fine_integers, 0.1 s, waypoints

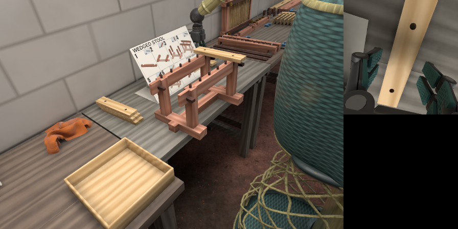R 820 -470 869, 0 0 -100, -9 -100 0, 76. Base. Camera 37 747 1438, 54 -61 -59, -79 -60 -10
81979,-46982,86875,-31380,1362,-14,7574,0,0,0

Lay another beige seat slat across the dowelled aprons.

81981,-47008,85409,-31344,1347,6,7574,40,0,4
